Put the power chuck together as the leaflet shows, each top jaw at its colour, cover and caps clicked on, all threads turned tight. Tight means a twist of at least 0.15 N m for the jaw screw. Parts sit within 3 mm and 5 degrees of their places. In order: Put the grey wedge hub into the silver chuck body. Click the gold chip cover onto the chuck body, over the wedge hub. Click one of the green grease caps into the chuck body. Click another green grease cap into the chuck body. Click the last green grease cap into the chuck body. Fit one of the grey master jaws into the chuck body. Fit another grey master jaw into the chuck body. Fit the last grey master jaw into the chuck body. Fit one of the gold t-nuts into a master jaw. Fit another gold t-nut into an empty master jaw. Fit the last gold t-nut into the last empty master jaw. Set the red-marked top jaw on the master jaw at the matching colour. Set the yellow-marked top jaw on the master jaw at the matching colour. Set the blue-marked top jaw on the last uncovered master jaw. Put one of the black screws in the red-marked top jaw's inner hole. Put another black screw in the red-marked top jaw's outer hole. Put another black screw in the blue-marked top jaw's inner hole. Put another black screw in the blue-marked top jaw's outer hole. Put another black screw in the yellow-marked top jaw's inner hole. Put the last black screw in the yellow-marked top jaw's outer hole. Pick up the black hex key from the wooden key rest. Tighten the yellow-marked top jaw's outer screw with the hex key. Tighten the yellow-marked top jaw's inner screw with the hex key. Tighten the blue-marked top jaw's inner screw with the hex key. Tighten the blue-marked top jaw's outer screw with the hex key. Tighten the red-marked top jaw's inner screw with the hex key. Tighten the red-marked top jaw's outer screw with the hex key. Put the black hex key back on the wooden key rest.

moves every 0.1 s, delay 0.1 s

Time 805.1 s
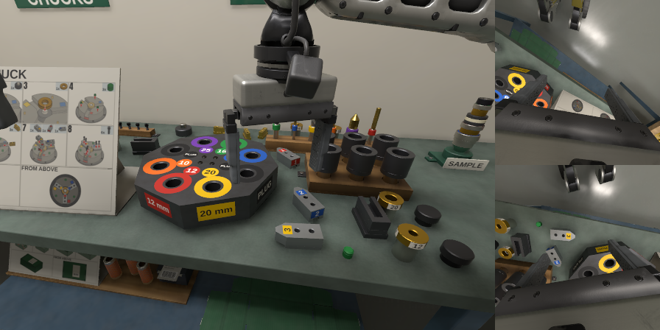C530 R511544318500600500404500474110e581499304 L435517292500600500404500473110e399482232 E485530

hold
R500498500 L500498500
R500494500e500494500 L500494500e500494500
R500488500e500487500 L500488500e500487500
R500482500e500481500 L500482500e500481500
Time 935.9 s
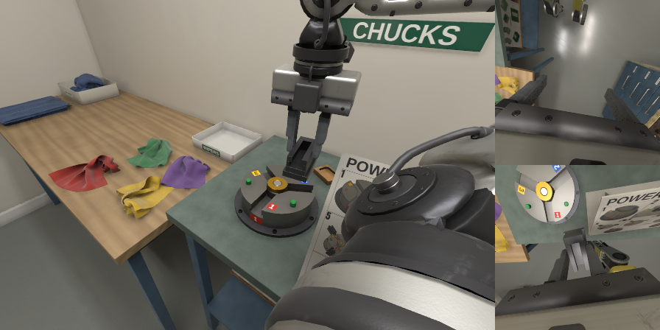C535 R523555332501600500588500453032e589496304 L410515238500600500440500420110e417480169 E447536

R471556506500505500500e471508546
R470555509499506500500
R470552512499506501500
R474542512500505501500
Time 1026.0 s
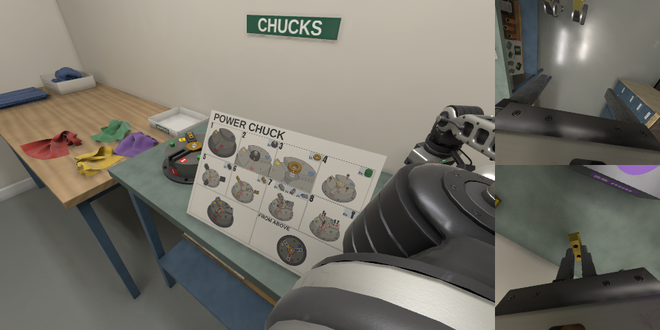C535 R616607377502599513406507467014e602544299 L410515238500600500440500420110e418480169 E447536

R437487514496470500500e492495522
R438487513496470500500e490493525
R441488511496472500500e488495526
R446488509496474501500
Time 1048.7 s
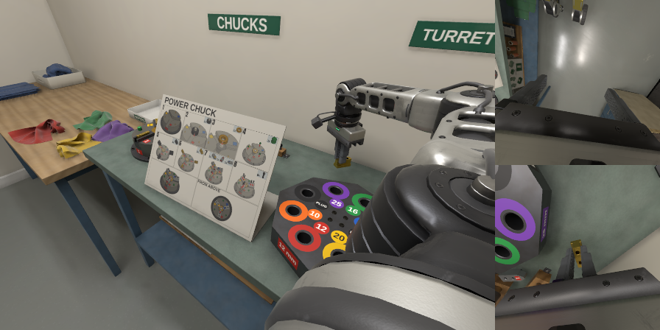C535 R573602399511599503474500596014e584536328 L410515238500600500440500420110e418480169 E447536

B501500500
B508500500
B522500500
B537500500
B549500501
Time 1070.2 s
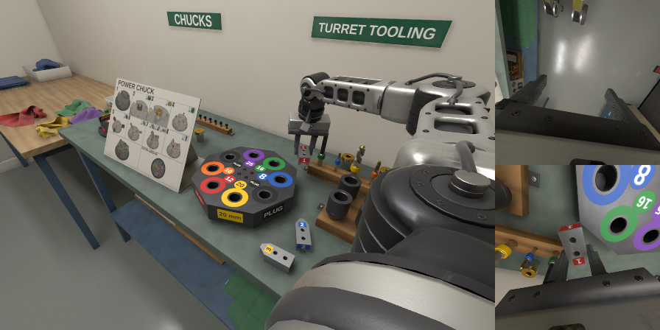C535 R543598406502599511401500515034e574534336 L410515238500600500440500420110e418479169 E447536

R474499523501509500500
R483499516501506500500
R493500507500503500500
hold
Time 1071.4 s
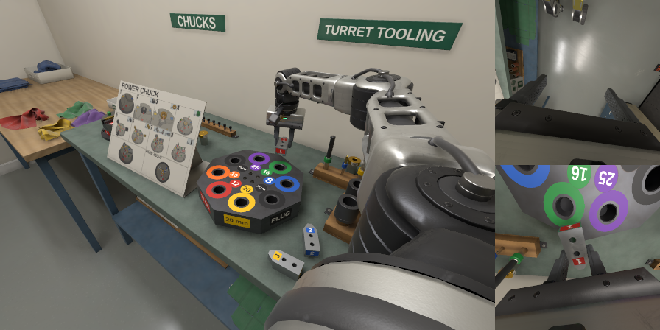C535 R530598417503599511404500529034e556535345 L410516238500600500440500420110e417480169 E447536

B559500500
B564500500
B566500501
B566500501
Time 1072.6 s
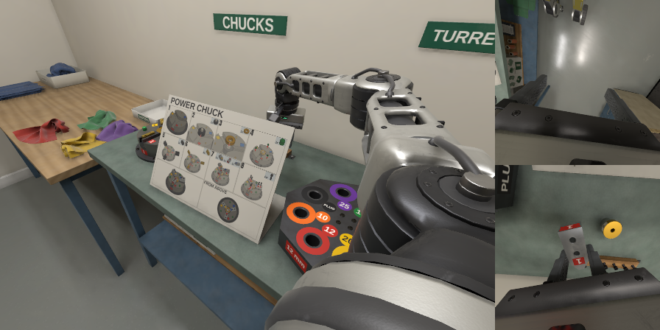C535 R531598416504599511404500529034e557535345 L410516238500600500440500420110e418480169 E447536

B509500500
B520500500
B532500500
B544500500
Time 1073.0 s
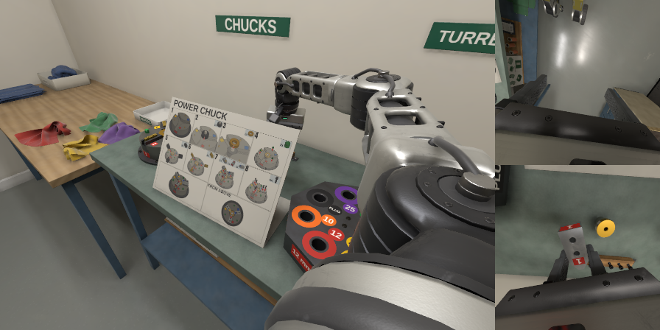C535 R530598417503599511404500529034e556535345 L410515238500600500440500420110e417480170 E447536

B552500500
B559500499
B564500499
B567500500
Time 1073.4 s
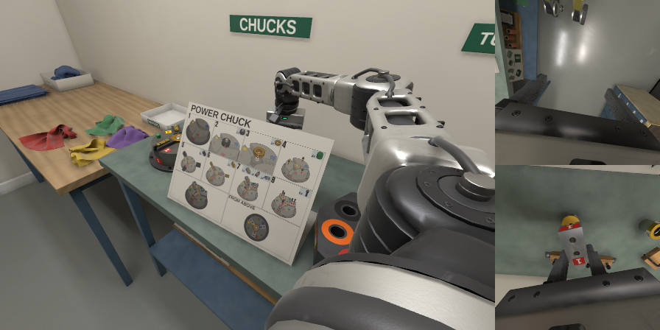C535 R530598417503599511404500529034e554535347 L410516238500600500440500420110e414480171 E447536

B567500500
B565500499
B562500499
B556500500
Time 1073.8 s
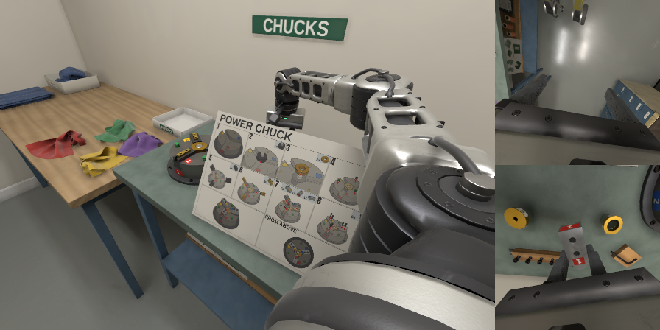C535 R531598417503599511404500529034e557535345 L410516238500600500440500420110e418480169 E447536

B548500500
B539500500
B529500500
B518500500
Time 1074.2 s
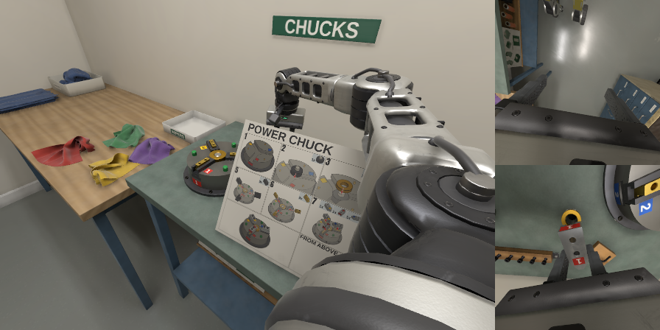C535 R531598416504599511404500529034e557535345 L410516238500600500440500420110e418480169 E447536

hold
hold
R499498499 B500500500
R489497497500502500500
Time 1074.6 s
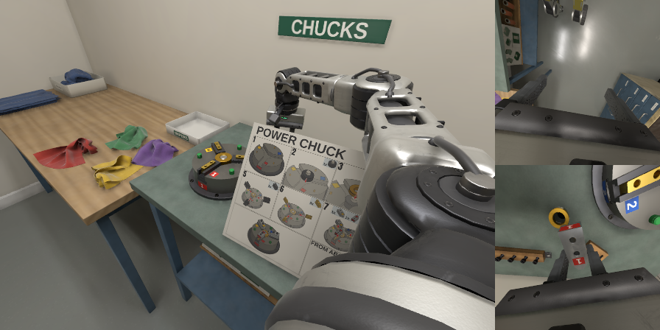C535 R531598417503599511404500529034e557535345 L410516238500600500440500420110e418480169 E447536

R476495494500504500500
R461493490500506500500
R450491485500509500500
R441493483500510500500
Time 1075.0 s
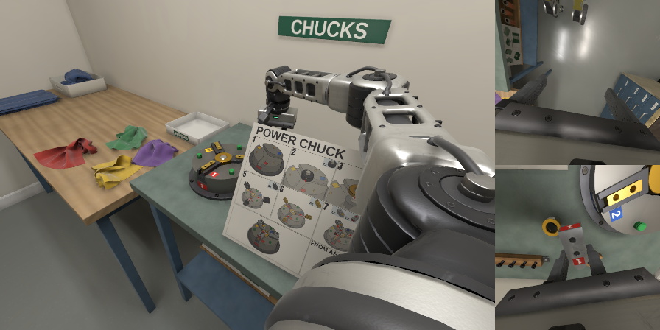C535 R521597414504599511406500534034e554534346 L410516238500600500440500420110e418480169 E447536

R438497481500511500500
R437498479500511500500
R438498478500511500500
R442496479500510501500
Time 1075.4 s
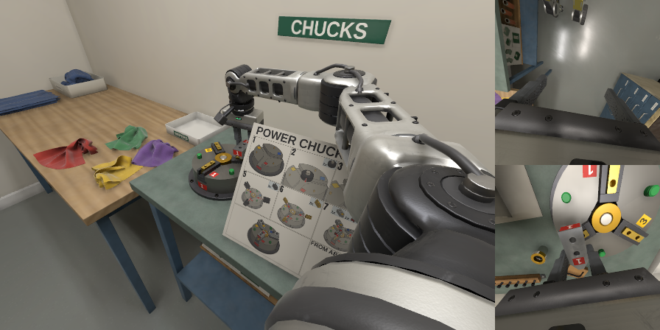C535 R495595406506599510413500549034e541534348 L410516238500600500440500420110e418480169 E447536

R449497481500509501500
R467505488501506500500
R485513494500503500500
R497512498
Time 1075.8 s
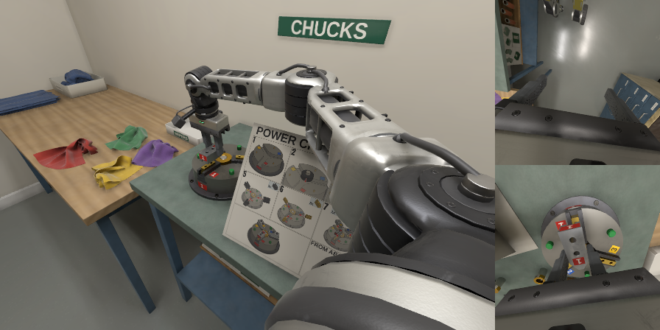C535 R474595398507599510419500559034e527534349 L410516238500600500440500420110e418480169 E447536

R499504500
hold
hold
hold
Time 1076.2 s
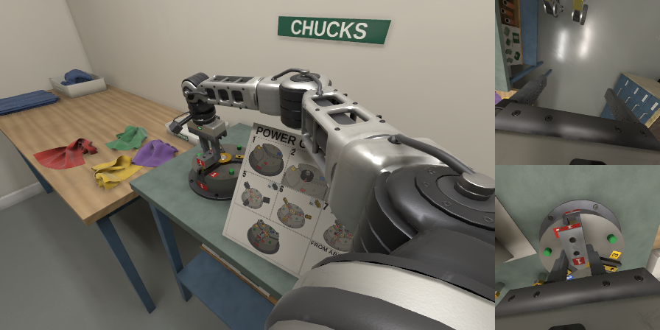C535 R473598398507599509420500560034e526535348 L410516238500600500440500420110e418480169 E447536

hold
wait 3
R501499499
hold
hold
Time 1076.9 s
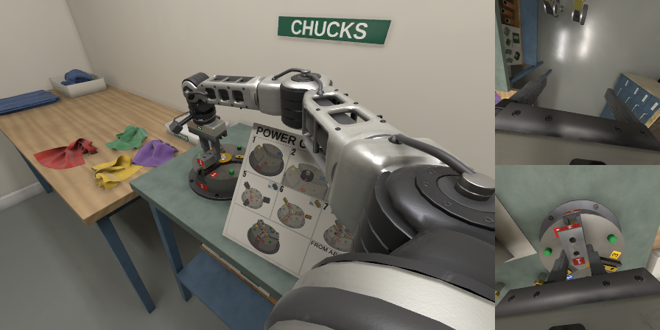C535 R474598398507599509420500560034e526535348 L410516238500600500440500420110e418480169 E447536

hold
R499501501501500500500
R499503502
R499505501
R499505501
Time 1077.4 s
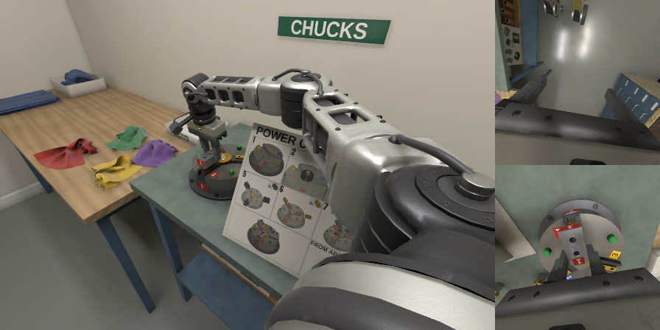C535 R473598398507599510420499560034e526536348 L410516238500600500440500420110e418480169 E447536

R499504500
R500503500
R500502500
hold
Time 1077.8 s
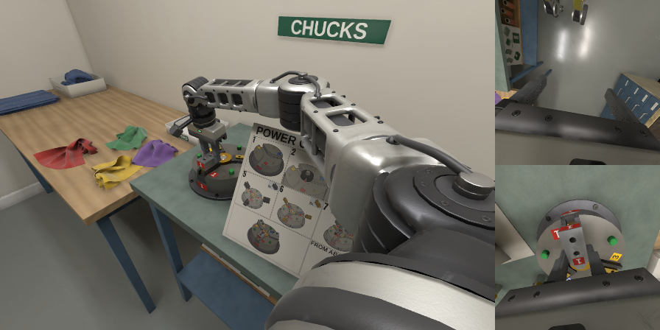C535 R473600398507599510420499560034e525536348 L410516238500600500440500420110e418480169 E447536

hold
hold
R500501500
R500503500
hold
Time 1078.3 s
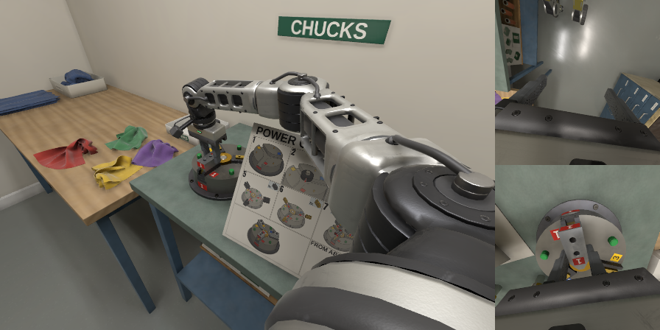C535 R473601398507599510420499560034e525537348 L410516238500600500440500420110e418480169 E447536

hold
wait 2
R500501500500501500510
R500501500500501500508
hold
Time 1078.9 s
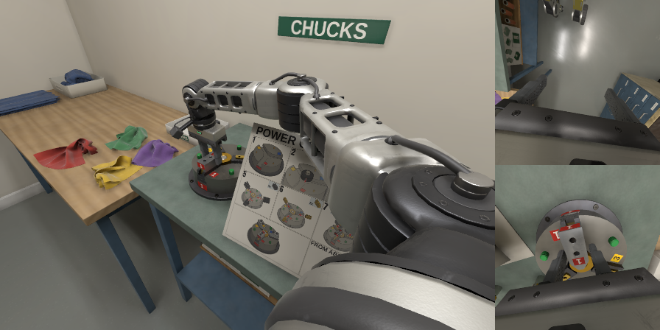C535 R473602398507599510420500561043e525537348 L410516238500600500440500420110e418480169 E447536

hold
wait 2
R500491500
R500482499500499500503e503489501
R499477495500498500500
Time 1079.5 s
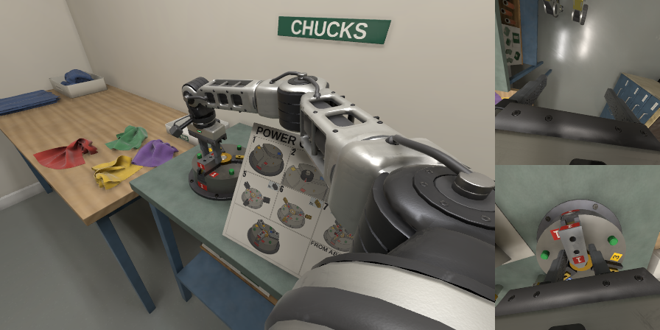C535 R473598398507599510420499560045e526535348 L410516238500600500440500420110e418480169 E447536

R498479487499495499507
R495487470498486499500
R492497452497478499507
R493505444497475499500
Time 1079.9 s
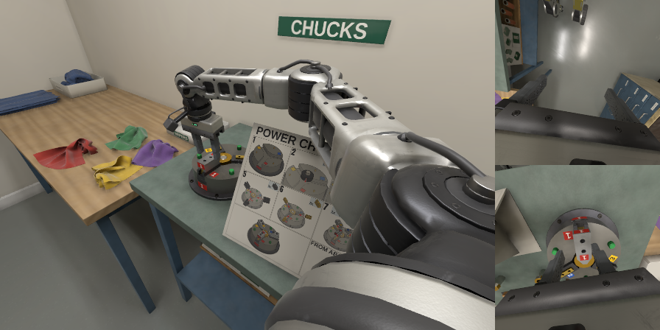C535 R471592386506599509410502544059e532532349 L410516238500600500440500420110e418480169 E447536

R493510443497474499505
R495514443497474499500
R496515443497474499500
R498514447497476499500
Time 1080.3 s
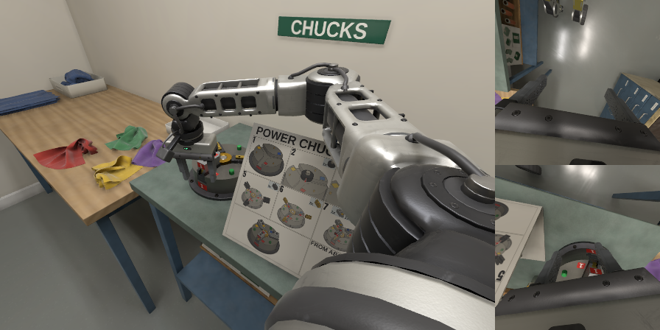C535 R469597365505600508401504512064e537533349 L410516238500600500440500420110e418480169 E447536

R499513454497479499500e500502501
R499510466497485499500e498500500
R499506478498490500500
R500503490499495500500
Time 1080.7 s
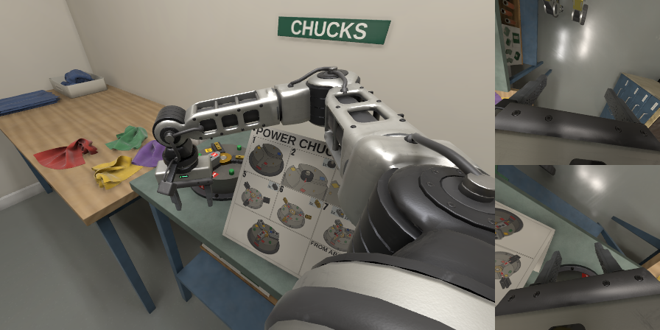C535 R469601347504600506401505485064e537534349 L410516238500600500440500420110e418480169 E447536

R500501497
hold
R500500500
hold
B495500500
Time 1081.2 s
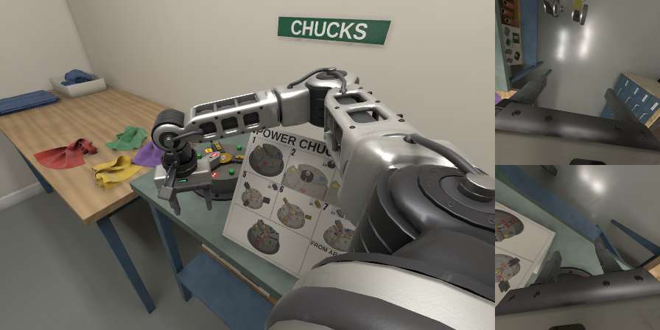C535 R469602346504600506402505482064e537534349 L410516238500600500440500420110e418480169 E447536

B485500500
B474500500
B464500500
B455500500
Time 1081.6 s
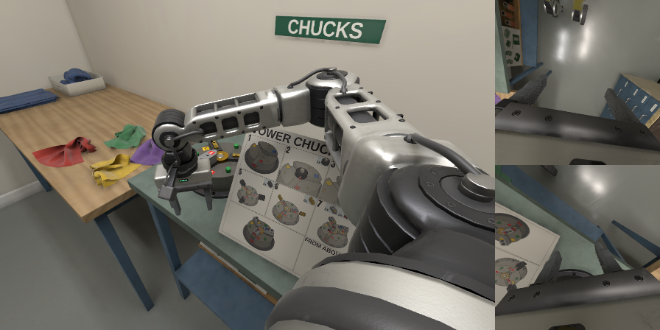C535 R469602346504600505402505482064e539534347 L410516238500600500440500420110e419480168 E447536

B447500500
B441500500
B436500500
B433500500
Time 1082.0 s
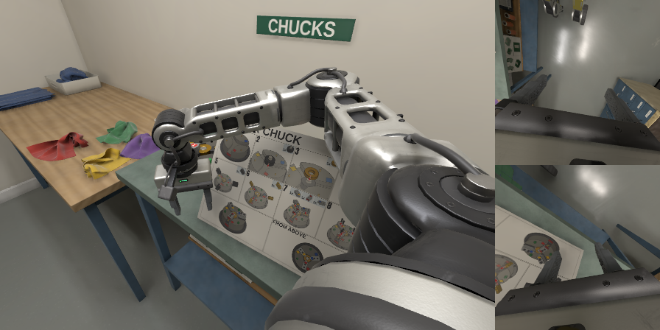C535 R469602346504600505402505482064e540534346 L410516238500600500440500420110e420480167 E447536

B432500501
B433500501
B435500500
B439500500
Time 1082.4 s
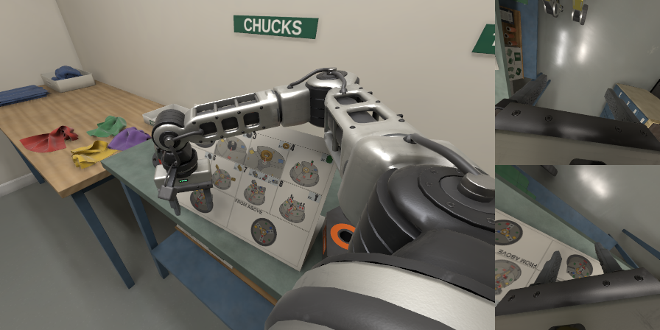C535 R469602346504600505402505482064e537534349 L410516238500600500440500420110e417480169 E447536

B444500500
B451500500
B459500500
B468500500
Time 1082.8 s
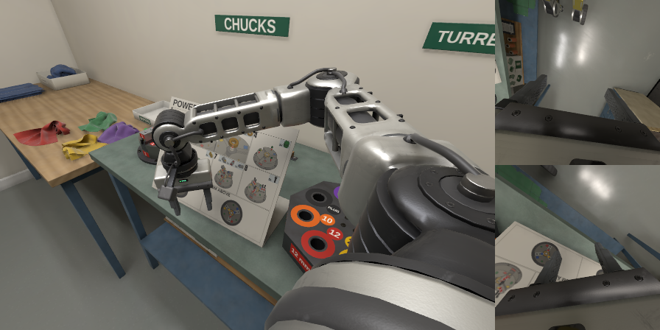C535 R469602346504600506402505482064e537535349 L410516238500600500440500420110e417480169 E447536

B478500500
B489500500
B495500500
B490500500
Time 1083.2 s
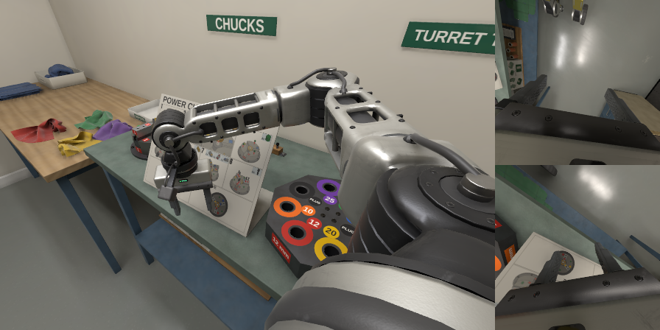C535 R469602346504600506402505482064e537535349 L410516238500600500440500420110e417480169 E447536

B479500500
B467500499
B458500499
B449500499
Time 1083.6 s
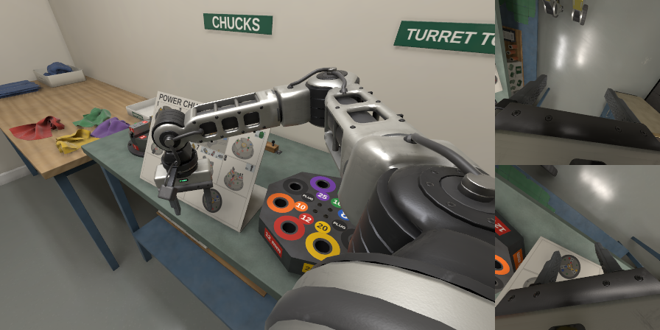C535 R469602346504600505402505482064e537534349 L410516238500600500440500420110e418480169 E447536

B442500499
B437500498
B434500498
B432500498
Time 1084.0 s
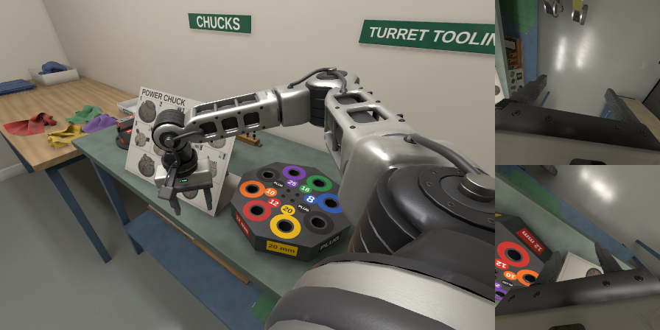C535 R469602346504600505402505482064e540534347 L410516238500600500440500420110e420480167 E447536

B432500499
B434500499
B438500499
B443500498
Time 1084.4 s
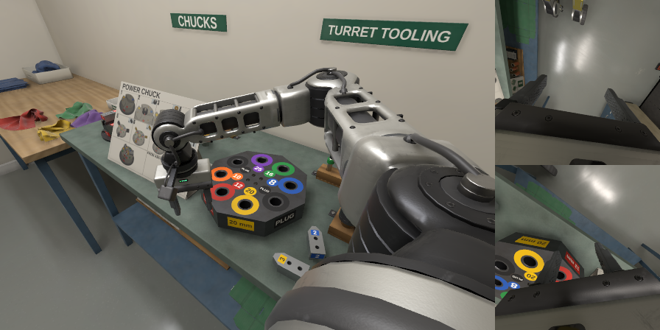C535 R469602346504600506402505482064e540535347 L410516238500600500440500420110e420480167 E447536

B450500498
B458500499
B467500500
B477500500
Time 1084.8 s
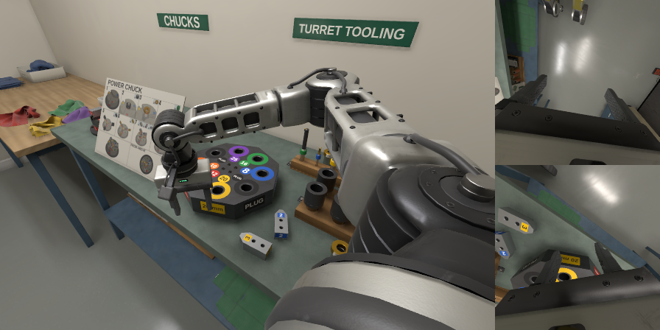C535 R469602346504600506402505482064e537535349 L410516238500600500440500420110e417480169 E447536

B488500499
hold
hold
hold
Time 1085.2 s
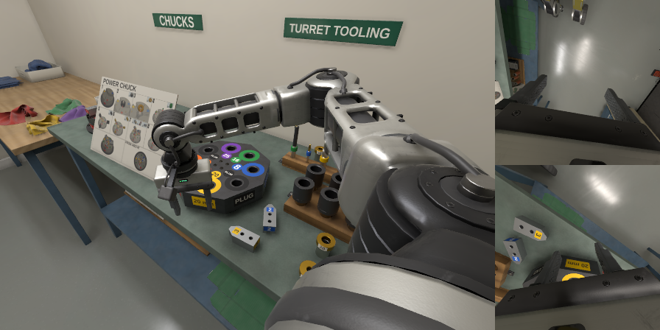C535 R469602346504600506402505482064e537534349 L410516238500600500440500420110e417480169 E447536

hold
hold
hold
hold
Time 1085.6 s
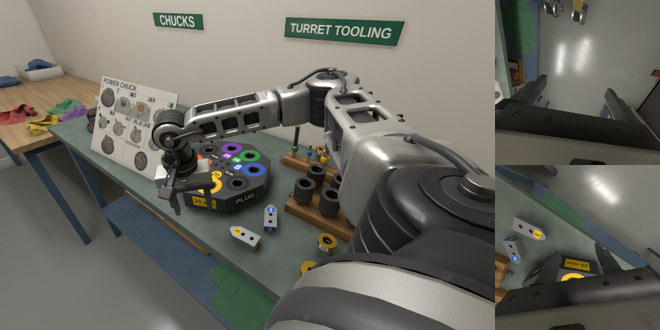C535 R469602346504600505402505482064e537534349 L410516238500600500440500420110e417480169 E447536

R507503500499495500500
R516506500499488500500
R527510499498480500500
R534513497498474500500
